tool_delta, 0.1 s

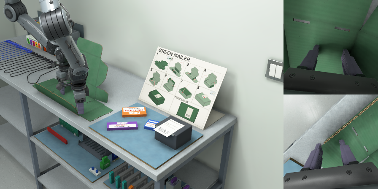R -297 808 1391, -5 98 16, -29 -17 94, 45. L -409 836 1640, 0 100 0, 70 0 71, 58. Base. Camera 1701, 0 47 89, 100 -1 0

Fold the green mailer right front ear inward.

R501500500 L501497509500500500501 B500500500
